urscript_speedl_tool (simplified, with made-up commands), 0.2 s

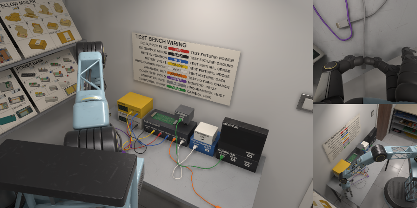R -361 934 1309, -5 100 -2, -91 -5 -41, 0, tips 0 -14 158, 30 108 170, 0 6 160, -30 108 169. Base. Camera 975, 1 52 86, 100 -2 0

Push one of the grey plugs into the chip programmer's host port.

speedl(in_tool([0.000, 0.000, 0.000, 0.00, 0.00, 0.00]), a=5)
rq_move(255)
set_thumb([0.000, 0.000, 0.000])
set_index([0.000, -0.008, 0.007])
set_middle([0.000, 0.000, 0.000])
set_ring([0.000, -0.029, 0.016])
set_base([0.000, 0.000, 0.00])
